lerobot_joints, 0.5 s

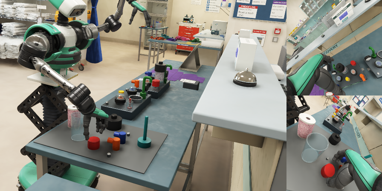R joints 99 71 -115 48 142 -83 -105, 455 -542 63, 0 0 -100, 29 96 0, 60, tips 15 9 124, 24 84 125, 6 84 125, -10 40 66, -22 39 59. L joints 118 60 -61 107 87 -108 44, 426 252 447, 0 0 -100, -100 0 0, 96, tips 15 12 123, 21 -106 124, 4 -106 125, -13 -107 122, -28 -104 102. Torso joints 273. Base. Camera 818 -1459 575, -18 93 -33, 97 21 8
{"right_j1.pos": 99.5, "right_j2.pos": 70.5, "right_j3.pos": -114.9, "right_j4.pos": 48.3, "right_j5.pos": 142.2, "right_j6.pos": -82.9, "right_j7.pos": -104.6, "right_grip.pos": 62, "right_thumb_x.pos": 15.1, "right_thumb_y.pos": 9.4, "right_thumb_z.pos": 124.0, "right_index_x.pos": 23.7, "right_index_y.pos": 84.1, "right_index_z.pos": 125.0, "right_middle_x.pos": 6.1, "right_middle_y.pos": 84.1, "right_middle_z.pos": 125.3, "right_ring_x.pos": -9.7, "right_ring_y.pos": 40.3, "right_ring_z.pos": 65.5, "right_little_x.pos": -21.6, "right_little_y.pos": 39.0, "right_little_z.pos": 59.4, "left_j1.pos": 117.9, "left_j2.pos": 60.4, "left_j3.pos": -60.6, "left_j4.pos": 106.6, "left_j5.pos": 87.5, "left_j6.pos": -108.1, "left_j7.pos": 43.9, "left_grip.pos": 100, "left_thumb_x.pos": 15.1, "left_thumb_y.pos": 12.0, "left_thumb_z.pos": 123.1, "left_index_x.pos": 21.1, "left_index_y.pos": -105.7, "left_index_z.pos": 124.2, "left_middle_x.pos": 4.0, "left_middle_y.pos": -106.2, "left_middle_z.pos": 125.3, "left_ring_x.pos": -12.5, "left_ring_y.pos": -106.9, "left_ring_z.pos": 121.5, "left_little_x.pos": -28.1, "left_little_y.pos": -104.4, "left_little_z.pos": 102.2, "t1.pos": 272.7, "forward.pos": 0.0, "left.pos": 0.0, "turn_left.pos": 0.0}

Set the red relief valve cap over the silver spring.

{"right_j1.pos": 93.6, "right_j2.pos": 68.5, "right_j3.pos": -113.8, "right_j4.pos": 45.4, "right_j5.pos": 145.0, "right_j6.pos": -80.7, "right_j7.pos": -108.0, "right_grip.pos": 47, "right_thumb_x.pos": 15.2, "right_thumb_y.pos": 17.8, "right_thumb_z.pos": 124.0, "right_index_x.pos": 23.7, "right_index_y.pos": 76.6, "right_index_z.pos": 125.0, "right_middle_x.pos": 6.1, "right_middle_y.pos": 76.8, "right_middle_z.pos": 125.4, "right_ring_x.pos": -9.8, "right_ring_y.pos": 40.2, "right_ring_z.pos": 65.3, "right_little_x.pos": -21.2, "right_little_y.pos": 39.1, "right_little_z.pos": 58.7, "left_j1.pos": 117.9, "left_j2.pos": 60.4, "left_j3.pos": -60.6, "left_j4.pos": 106.7, "left_j5.pos": 87.5, "left_j6.pos": -108.1, "left_j7.pos": 43.9, "left_grip.pos": 100, "left_thumb_x.pos": 15.1, "left_thumb_y.pos": 12.0, "left_thumb_z.pos": 123.1, "left_index_x.pos": 21.1, "left_index_y.pos": -105.7, "left_index_z.pos": 124.2, "left_middle_x.pos": 4.0, "left_middle_y.pos": -106.2, "left_middle_z.pos": 125.3, "left_ring_x.pos": -12.5, "left_ring_y.pos": -106.9, "left_ring_z.pos": 121.5, "left_little_x.pos": -28.1, "left_little_y.pos": -104.4, "left_little_z.pos": 102.2, "t1.pos": 272.7, "forward.pos": 0.0, "left.pos": 0.0, "turn_left.pos": 0.0}
